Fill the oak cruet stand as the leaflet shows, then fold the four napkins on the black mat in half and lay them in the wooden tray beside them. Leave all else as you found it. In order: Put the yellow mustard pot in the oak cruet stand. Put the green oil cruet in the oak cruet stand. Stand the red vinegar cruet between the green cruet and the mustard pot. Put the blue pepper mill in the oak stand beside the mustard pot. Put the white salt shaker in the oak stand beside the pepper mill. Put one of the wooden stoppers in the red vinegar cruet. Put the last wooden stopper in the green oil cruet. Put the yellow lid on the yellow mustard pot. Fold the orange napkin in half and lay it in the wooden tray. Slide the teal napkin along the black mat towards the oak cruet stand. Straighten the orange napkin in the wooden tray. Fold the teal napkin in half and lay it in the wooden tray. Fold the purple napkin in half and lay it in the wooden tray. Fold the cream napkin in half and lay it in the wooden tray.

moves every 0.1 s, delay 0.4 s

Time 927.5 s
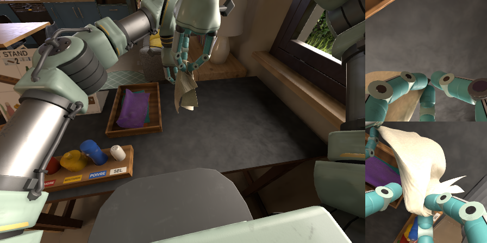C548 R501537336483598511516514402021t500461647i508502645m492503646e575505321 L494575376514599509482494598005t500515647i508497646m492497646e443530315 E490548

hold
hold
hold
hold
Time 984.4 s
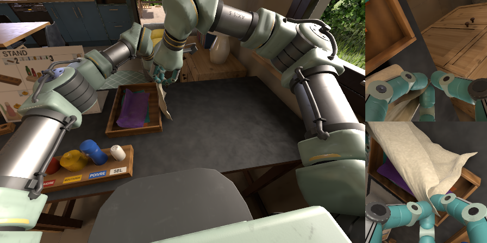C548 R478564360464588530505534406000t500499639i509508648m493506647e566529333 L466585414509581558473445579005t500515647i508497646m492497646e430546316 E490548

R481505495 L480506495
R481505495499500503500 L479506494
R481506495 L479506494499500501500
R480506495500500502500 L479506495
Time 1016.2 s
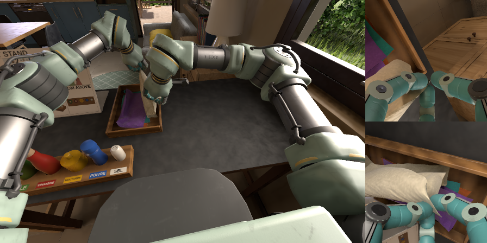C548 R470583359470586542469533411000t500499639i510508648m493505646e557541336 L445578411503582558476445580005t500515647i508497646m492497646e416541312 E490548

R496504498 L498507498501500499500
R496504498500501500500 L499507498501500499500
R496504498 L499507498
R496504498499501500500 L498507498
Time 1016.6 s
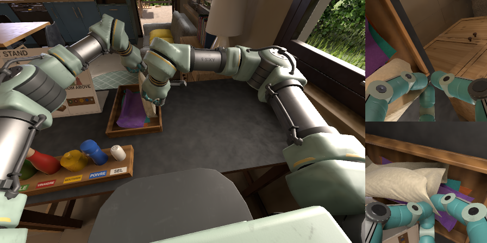C548 R469585359469585542467532411000t500499639i510508648m493505646e556542336 L444580410504581558476444580005t500515647i508497646m492497646e414543311 E490548

R496504498499501501500 L498507499
R496504498 L498508499501500500500
R495503499500501501500 L498508498
R495502499 L497507498
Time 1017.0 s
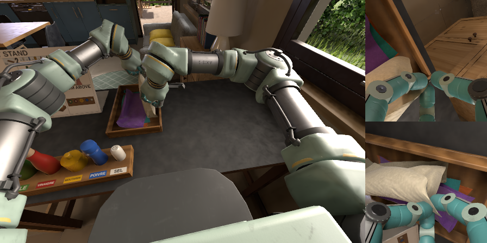C548 R467586358470585542466532411000t500499639i510508648m493505646e554543336 L444583410505581559476444579005t500515647i508497646m492497646e413545311 E490548

R494500499 L496506498
R494499499 L496505498
R494499500500500501500 L496505498
R494499500 L496505498
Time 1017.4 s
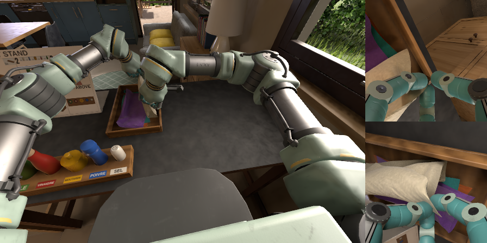C548 R466588358469585542465531412000t500499639i510508648m493505646e553545336 L443586410505580559476443579005t500515647i508497646m492497646e412547311 E490548

R494499500 L495506498
R494499500500500501500 L496505498
R494498499 L496504499
R495498499 L497503499
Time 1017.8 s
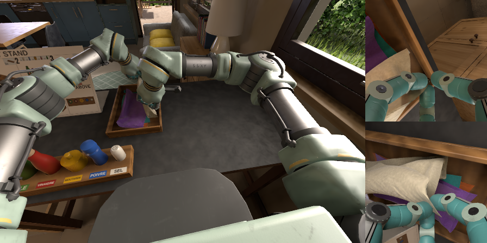C548 R464588358469585542465531412000t500499639i510508648m493505646e551545336 L441588410505580559476443579005t500515647i508497646m492497646e411549310 E490548

R497498499 L497502499
R498499500 L498501498
hold
R500499499
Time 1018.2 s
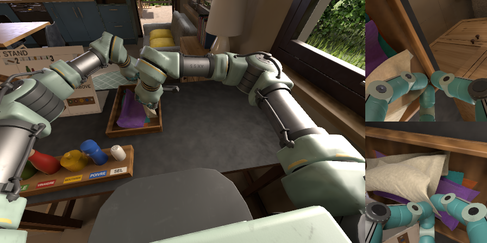C548 R461588358468585542465530412000t500499639i510508648m493505646e550545336 L440590410505580559476443579005t500515647i508497646m492497646e410550310 E490548

hold
hold
hold
hold
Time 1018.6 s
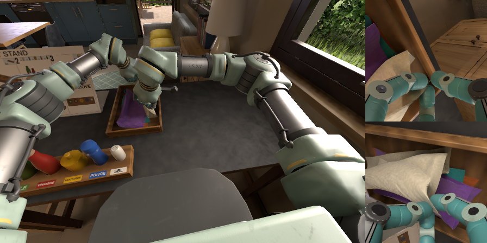C548 R460588359468585542465531412000t500499639i510508648m493505646e549545336 L439591410505580559476443579005t500515647i508497646m492497646e410550310 E490548

L502498499
hold
hold
hold
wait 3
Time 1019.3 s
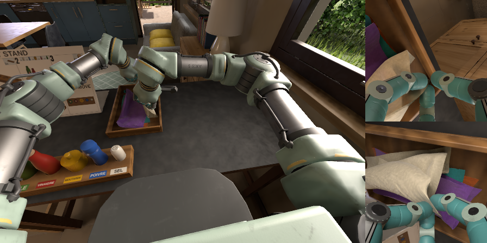C548 R461588359468585542465531412000t500499639i510508648m493505646e549545336 L439591410505580559476443579005t500515647i508497646m492497646e410550310 E490548

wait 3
R501499499 L501498499
R501501499 L501497499
R501502500500501500500 L502496500
R502503500 L503494500
R502504500 L503493501
R502505500500501500500 L503493501
R503506500 L504493501501499500500
R503506500500502500500 L504493501
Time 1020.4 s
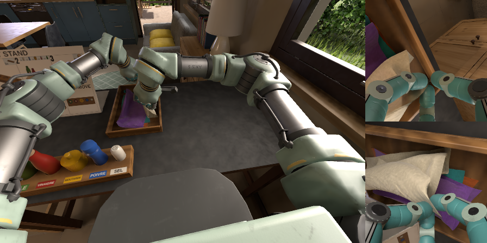C548 R461589359469585542464530412000t500499639i510508648m493505646e549546336 L440590411505580559476443579005t500515647i508497646m492497646e411550310 E490548

R503506500 L503493501
R502506500499502500500 L503493501
R502506500 L503492501
R502505500 L504492502
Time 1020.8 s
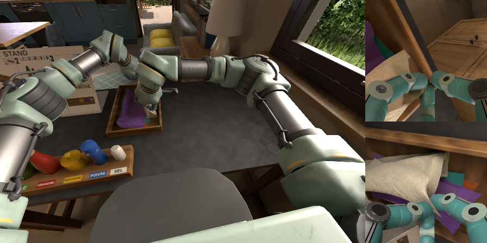C548 R461591359469585542463530412000t500499639i510508648m493505646e549547337 L441588411504580560475443578005t500515647i508497646m492497646e412549311 E490548

R503505500500501500500 L504492502
R503505500 L504492502501500500500
R503506500500501500500 L503492501
R502506500500501500500 L503492501
